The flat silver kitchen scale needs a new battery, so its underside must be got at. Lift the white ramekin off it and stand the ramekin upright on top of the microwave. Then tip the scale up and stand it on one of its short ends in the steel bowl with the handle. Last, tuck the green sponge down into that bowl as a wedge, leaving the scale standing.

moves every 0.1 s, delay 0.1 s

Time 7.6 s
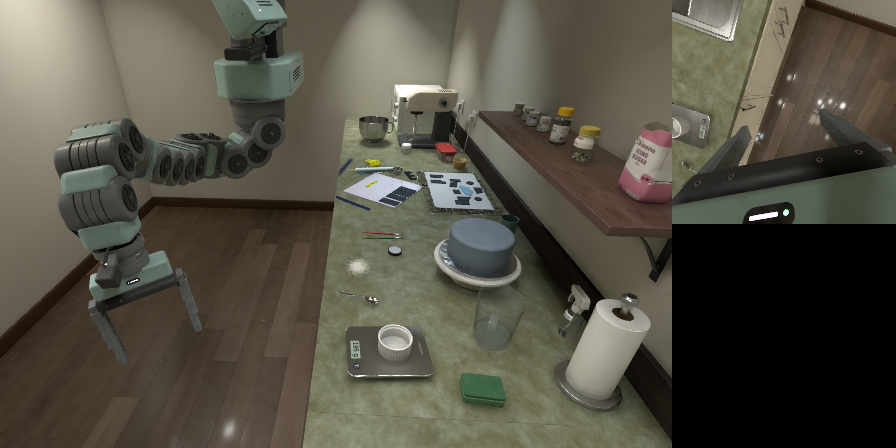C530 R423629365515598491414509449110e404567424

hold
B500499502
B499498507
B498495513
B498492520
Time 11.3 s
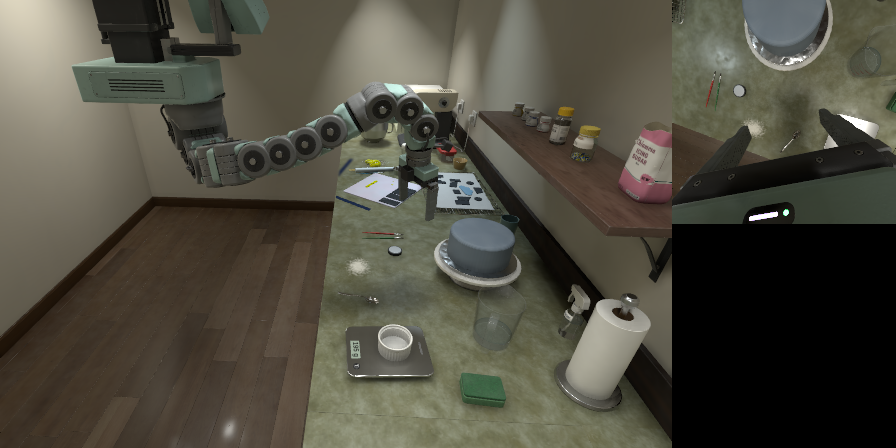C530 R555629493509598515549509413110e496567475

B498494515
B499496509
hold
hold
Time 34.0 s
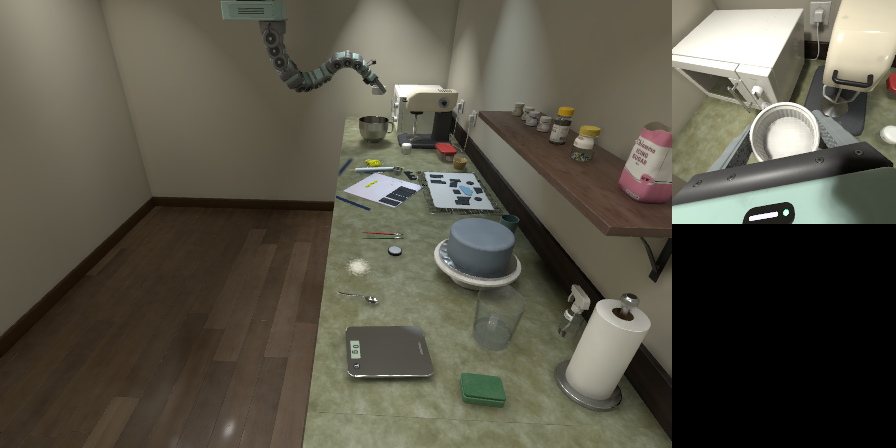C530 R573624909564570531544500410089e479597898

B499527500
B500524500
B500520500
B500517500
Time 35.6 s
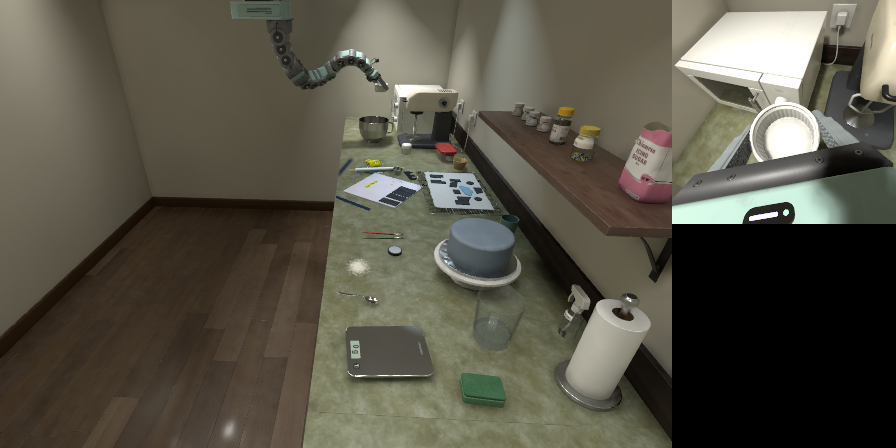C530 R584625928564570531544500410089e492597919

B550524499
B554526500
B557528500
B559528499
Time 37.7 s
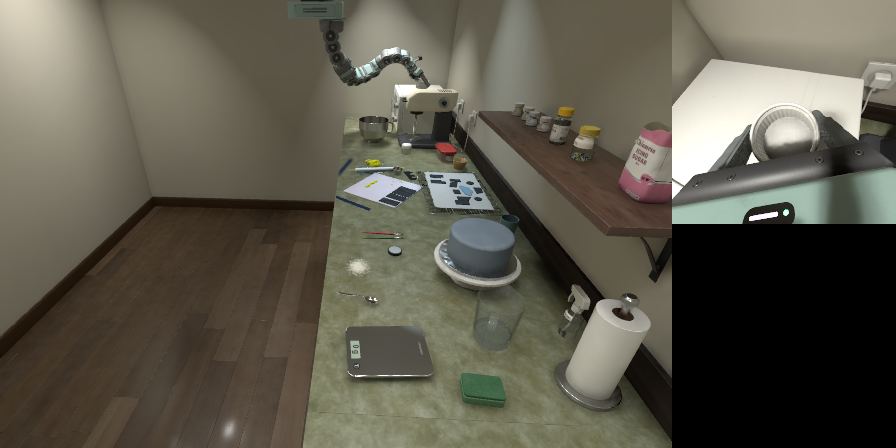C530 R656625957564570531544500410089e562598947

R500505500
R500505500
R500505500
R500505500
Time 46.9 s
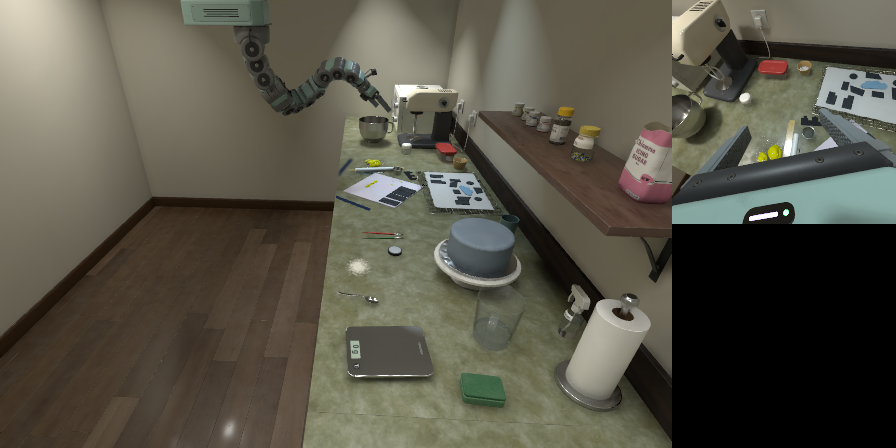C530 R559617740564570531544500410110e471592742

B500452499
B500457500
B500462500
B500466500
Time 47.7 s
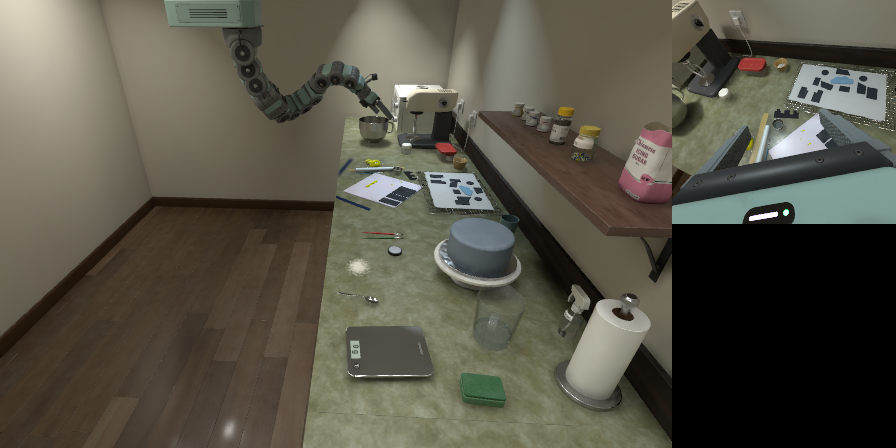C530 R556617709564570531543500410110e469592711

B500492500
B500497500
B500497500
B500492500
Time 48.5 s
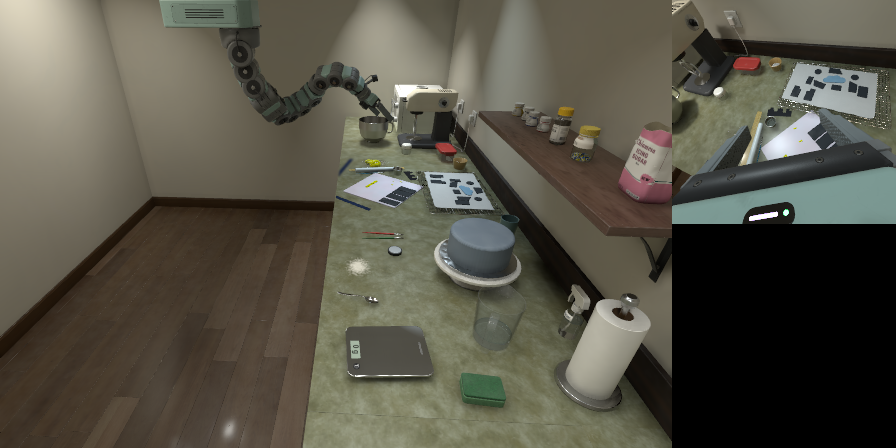C530 R556617699564570531543500410110e468592701

B499466500
B499461500
B500456500
B500452500
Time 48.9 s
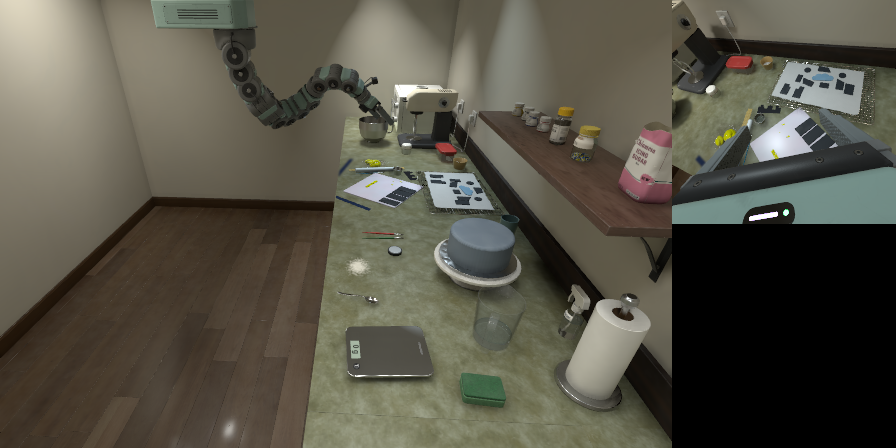C530 R554617679564570531543500410110e467592684

B500449500
B500445500
B500441500
B500438500
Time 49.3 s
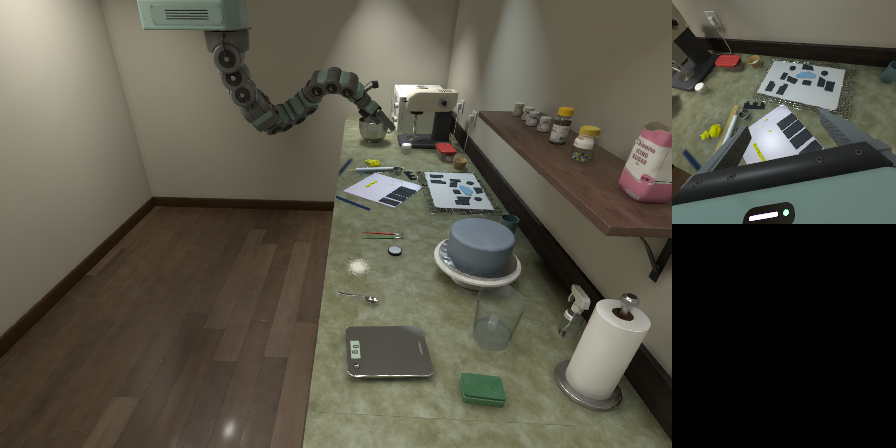C530 R552617654564570531543500410110e465592659

B500436500
B500434500
B500432500
B500430500
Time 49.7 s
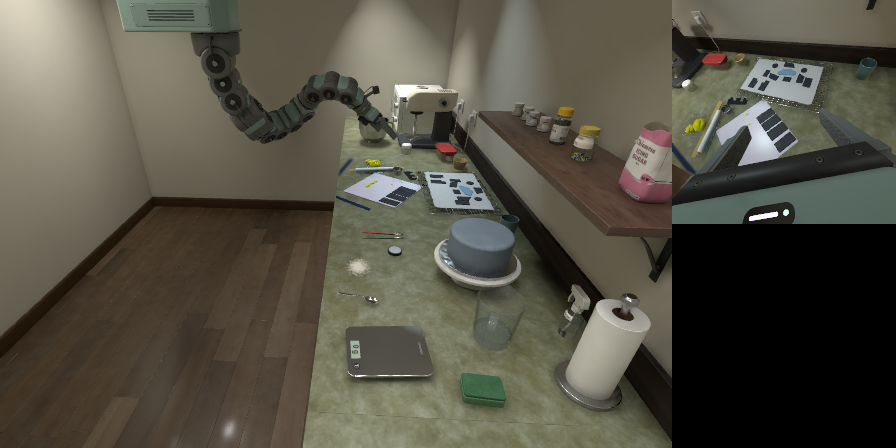C530 R551617628564570531543500410110e463592630

B500429500
B500428500
B500428500
B500428500
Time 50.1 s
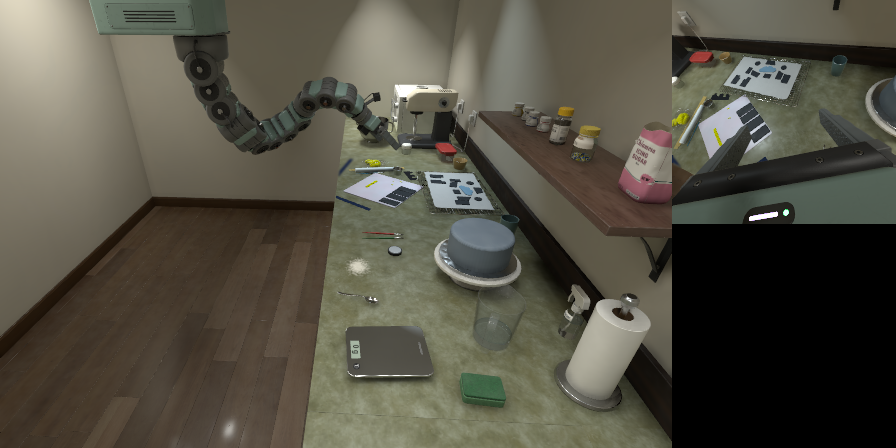C530 R548617595564570531543500410110e461592597

B499429500
B499429499
B500431499
B500433500
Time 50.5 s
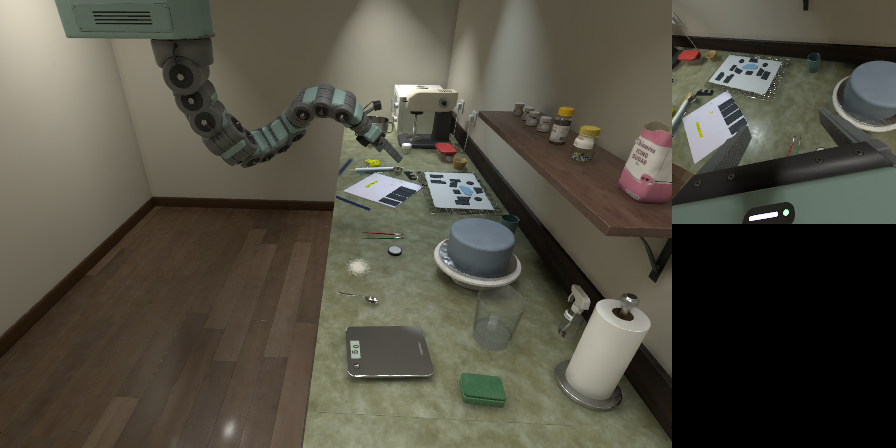C530 R546617563564570531543500410110e459592566

B500435501
B500437500
B500440500
B500443500
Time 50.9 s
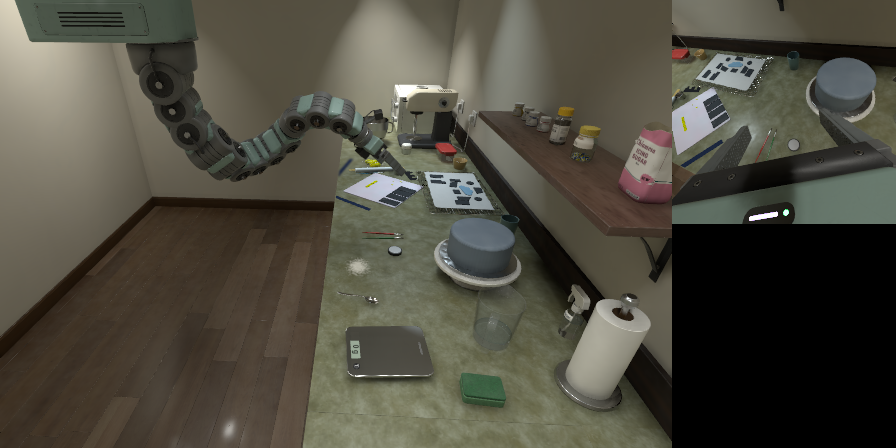C530 R544617535564570531543500410110e457592537

B500447500
B500451500
B500455500
B500460500
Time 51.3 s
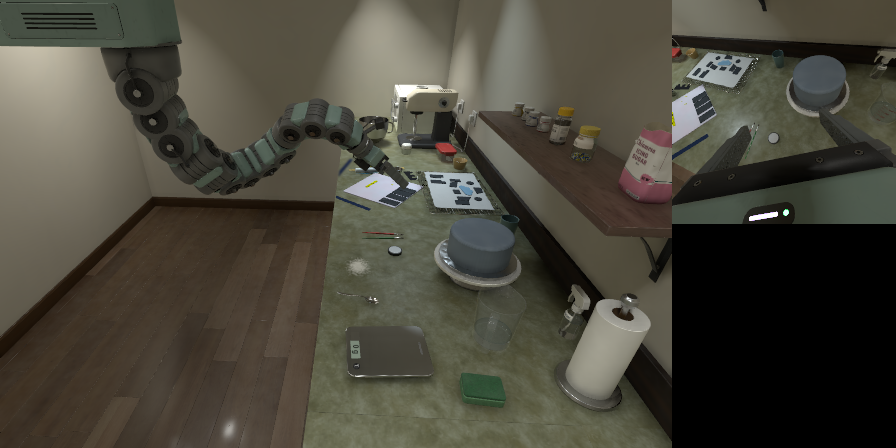C530 R542617513564570531543500410110e455592515

B500464500
B500469500
B500474500
B500479500
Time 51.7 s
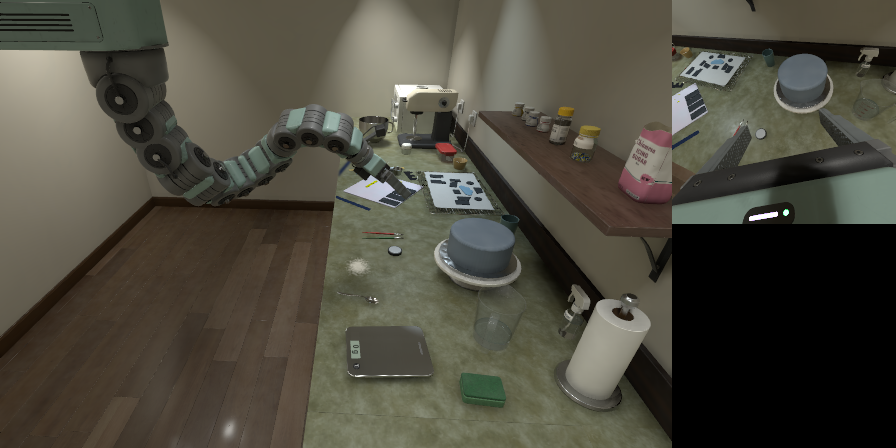C530 R541617499564570531543500410110e454592501

B500484500
B500490500
B500496500
hold
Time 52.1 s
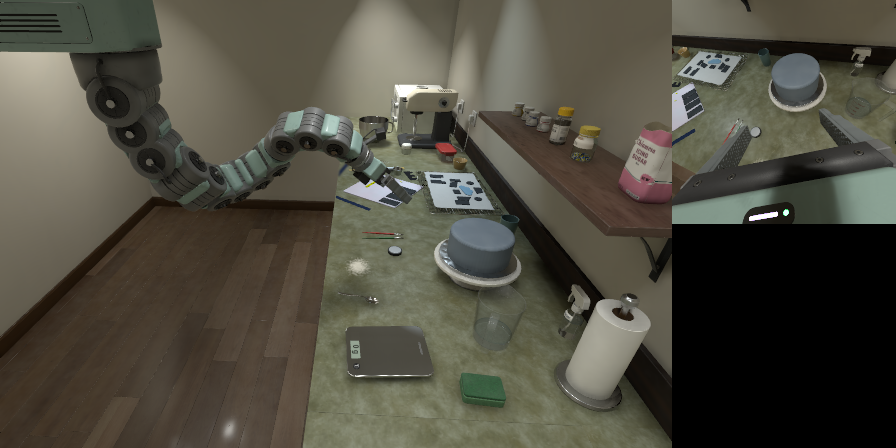C530 R541617494564570531543500410110e454592496

hold
hold
R500507492500502500500
R501516482500503500500
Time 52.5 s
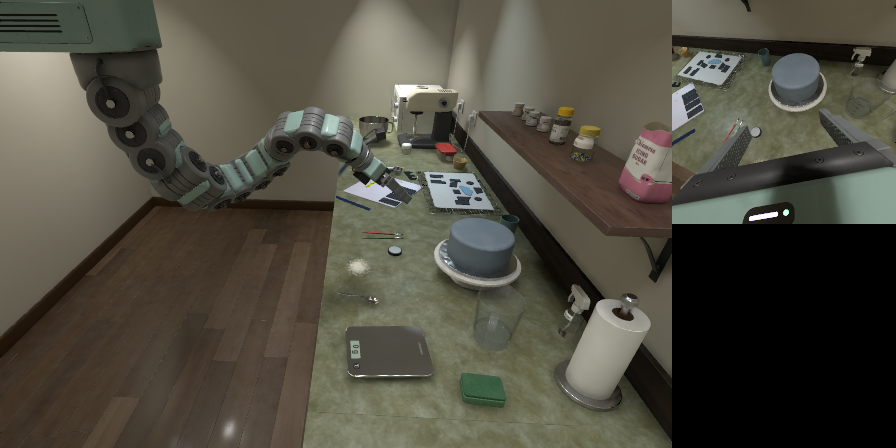C530 R541619492565570530542500409110e453593496

R501525472500505501500
R502531465500507501500
R502535461499507501500
R501537459499507501500
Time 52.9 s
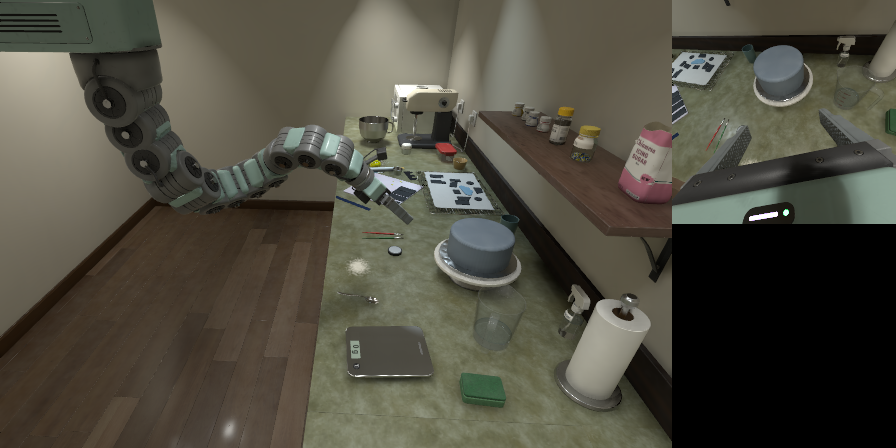C530 R542631479565571525535500406110e452600489

R502536457499508500500
R502536458500509501500
R501536458500508501500e497525478
R502535458499508500500e499526477
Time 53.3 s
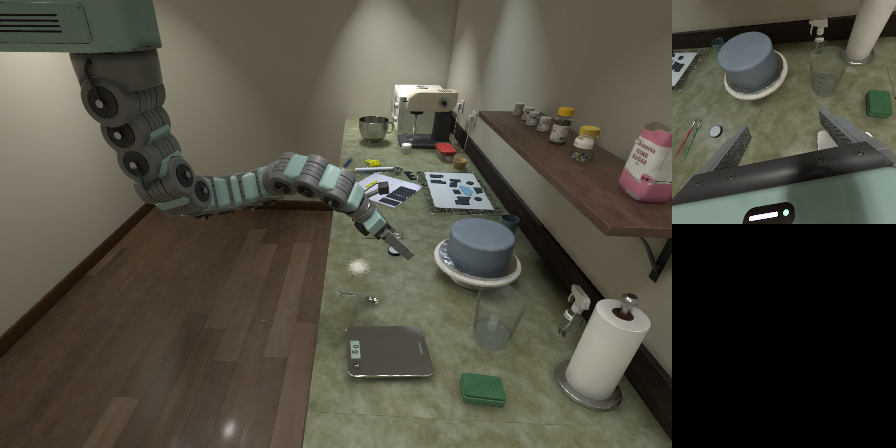C530 R543646461567572517524501403110e452610480

R501537458499508501500e498524478
R501536458500508501500
R501536458500508501500
R501536459499508500500
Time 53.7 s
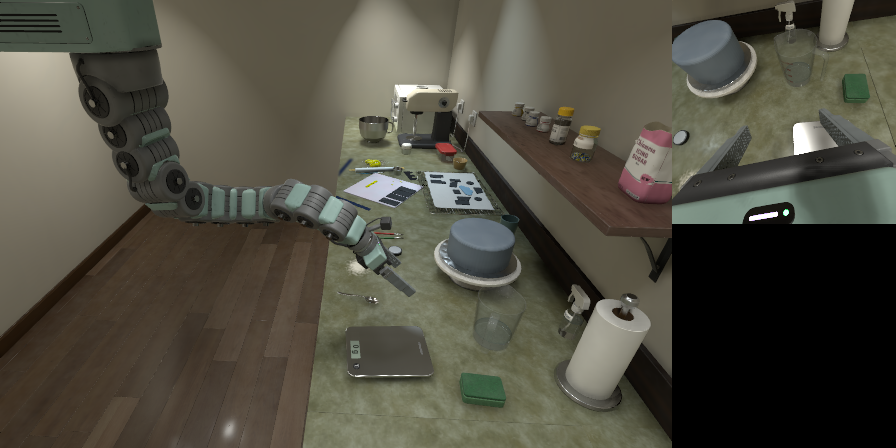C530 R544662444567574509513501401110e452619471

R501534460499508500500
R501533464499507501500
R501524471499505500500
R500516481500503500500
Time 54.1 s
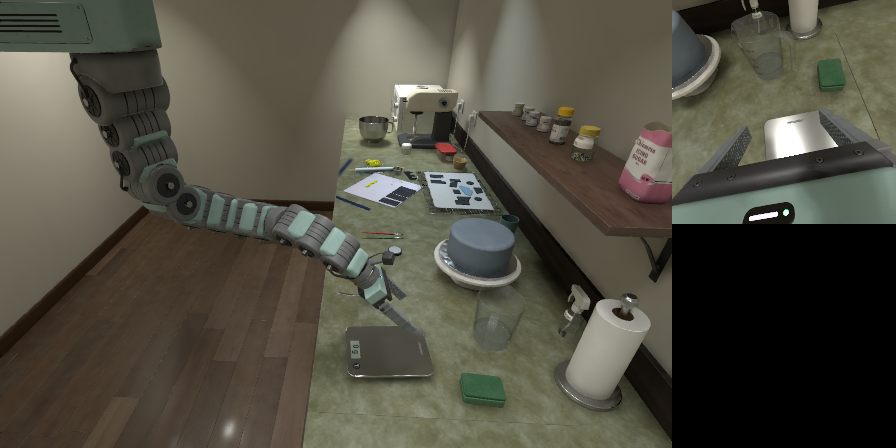C530 R544677428567574502503500400110e452626462

R500507489500502500500
hold
hold
hold
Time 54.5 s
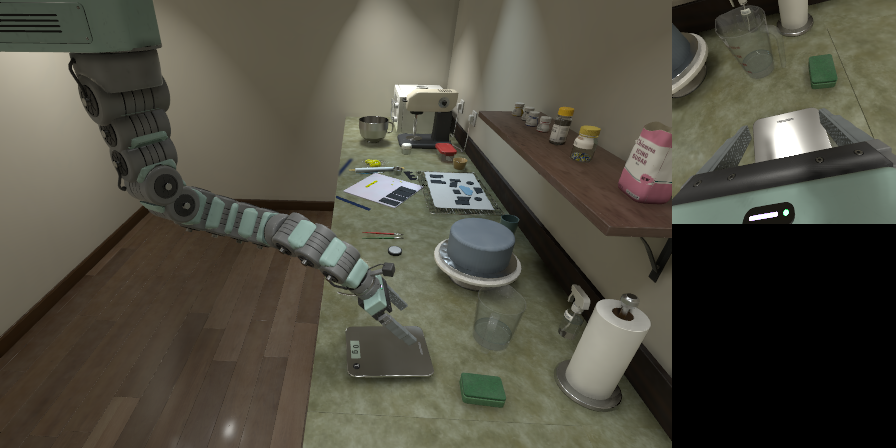C530 R544678426567574501502500400110e452627460

R508506500500500501474
R518513500500500503500
R527519501500500506500
R532524501500500507500
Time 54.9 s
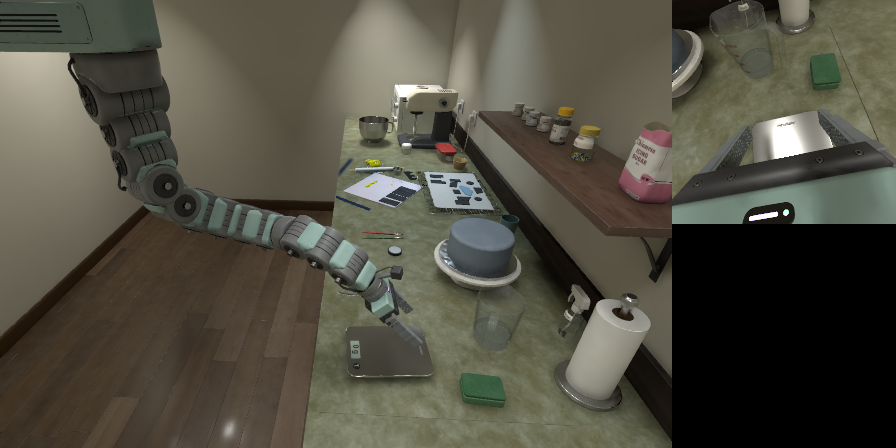C530 R553684427562578501501500400093e458627456

R534526500499500506500
R531528501500500506500
R524526500501500505500
R515523497e517504476
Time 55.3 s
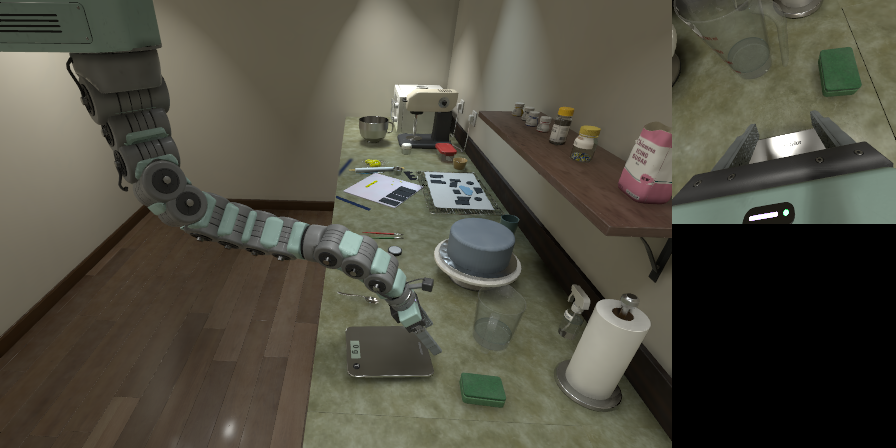C530 R565694427556583500501499400084e471624440

R507521500501500501500e509507487
R506517500e508504490
R503511499
hold
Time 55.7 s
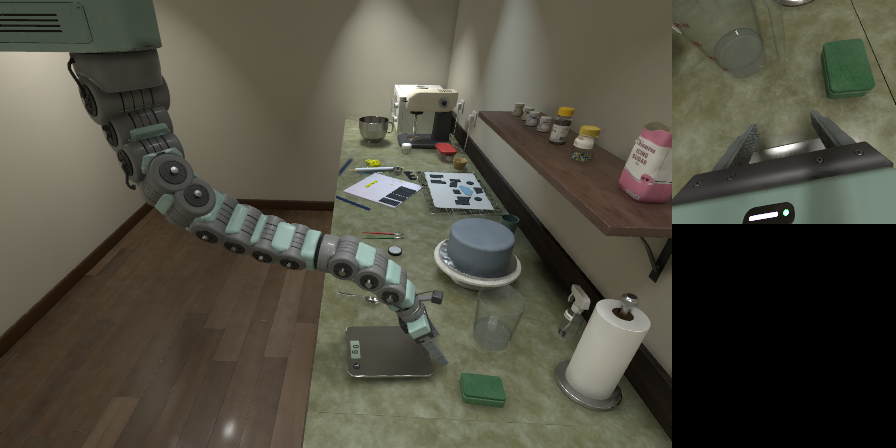C530 R567702427555584500501500400084e474626436

R500500500
hold
hold
R492500500
R481500499
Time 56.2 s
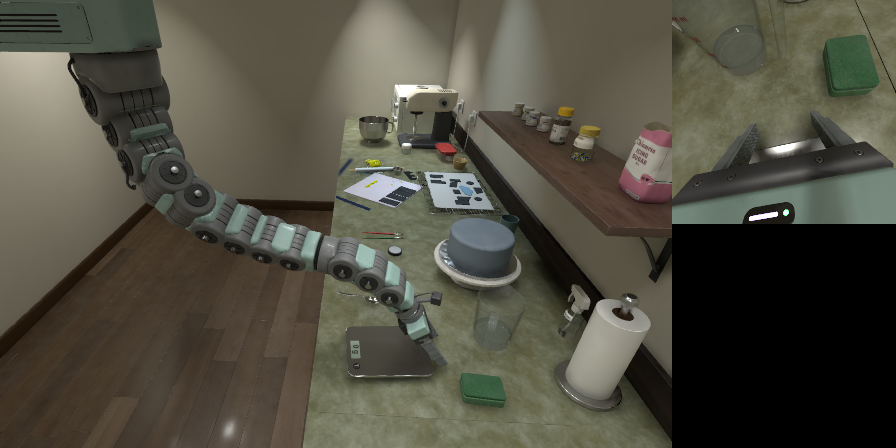C530 R566701427555583500501500400084e473627437

R470503500
R467502500
R462504501
R461506500
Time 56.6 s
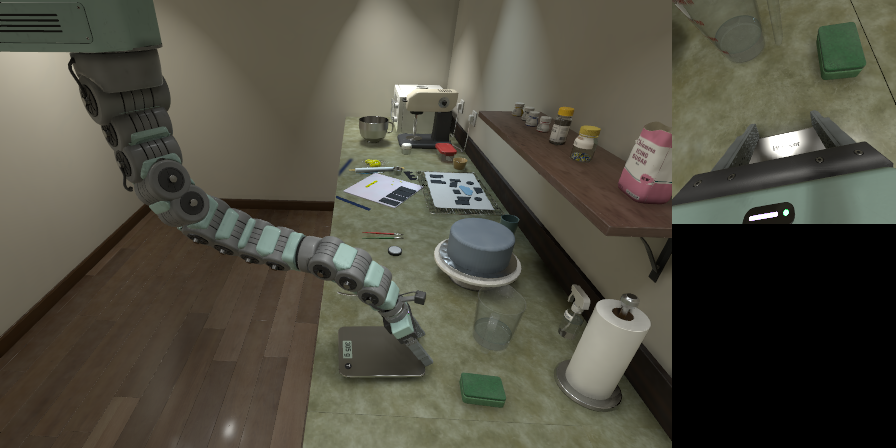C530 R552700426556583501501500400084e461634446

R461507500500500502500
R459508500
R459508500
R460508500
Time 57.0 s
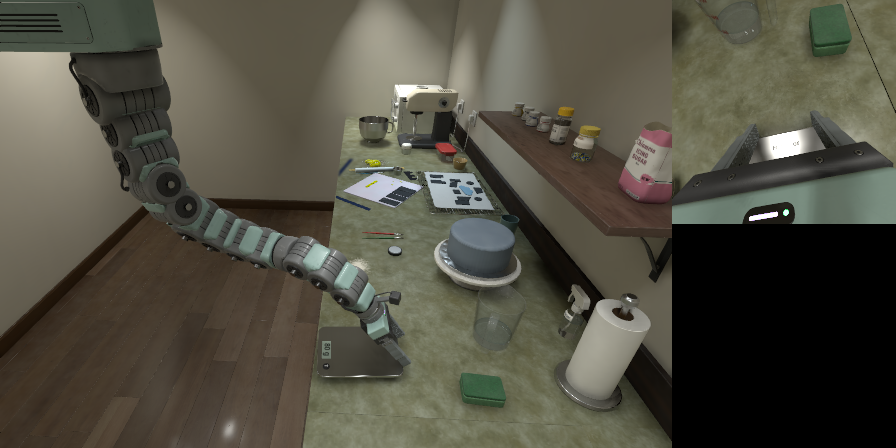C530 R539700426557582501501501400084e450638453

R468508501
R473507501499499503500
R477507501
R481506501500499503476
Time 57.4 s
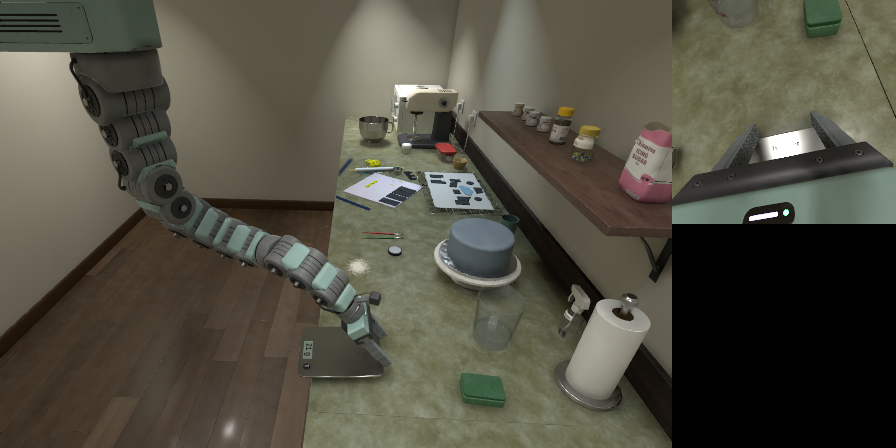C530 R529701426556583501501500400084e442640457

R487498501
R493488501499500502500
R493478500496498498500
R487473500493494495500
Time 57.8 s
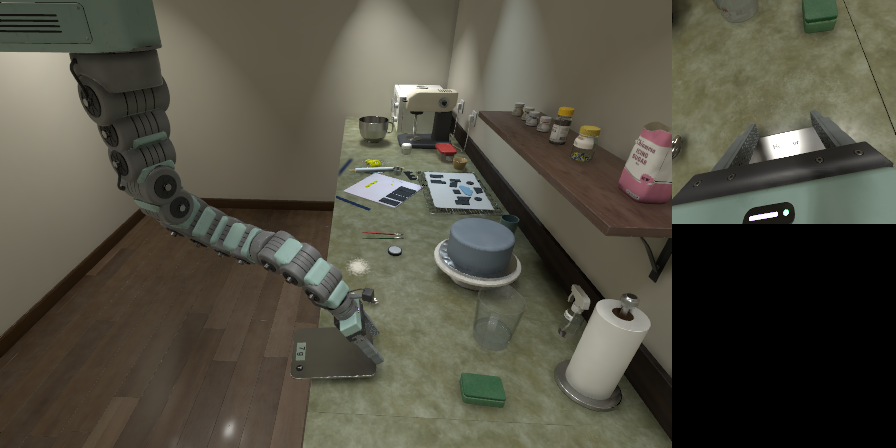C530 R526695426556583500503498400079e440638460

R477482500490492493500
R474492499488491492500
R470498499487490491500
R470499500487490490500e447518504
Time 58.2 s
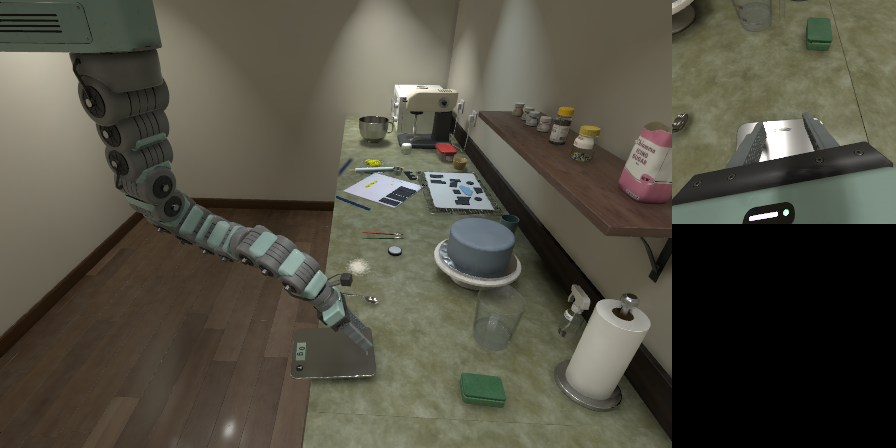C530 R515690425566575495514481403060e424642464

R469498499487490490500
R468498500487490490500
R469498500487490490500
R469498500487490490500
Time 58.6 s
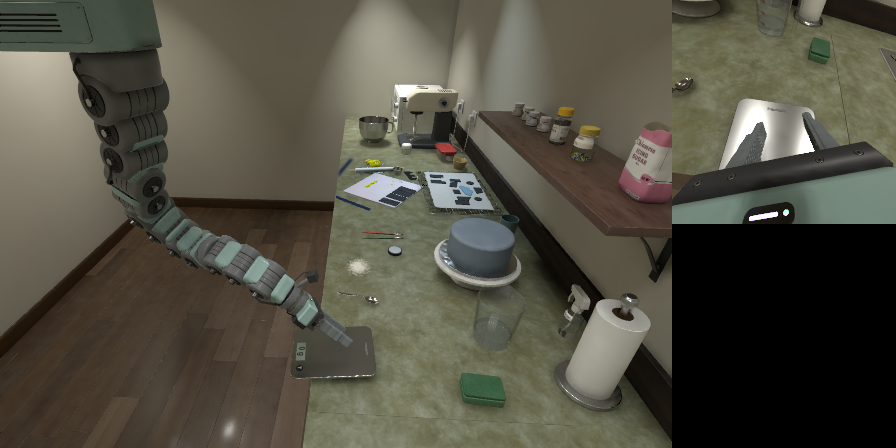C530 R501688425577564492524460411060e401648464

R469497500487490490500e440510485
R469497501488490490500e438507478
R471498502489491491500e444502478
R474498501490492492500e449496475
